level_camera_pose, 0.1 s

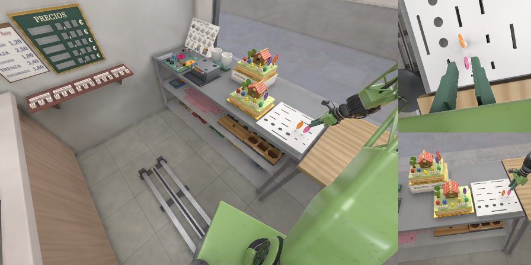R 660 659 574, -27 91 30, 75 0 66, 23. Camera 761, 0 79 62, 100 0 0
R665665394473591530575500566023

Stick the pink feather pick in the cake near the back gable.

R665666394
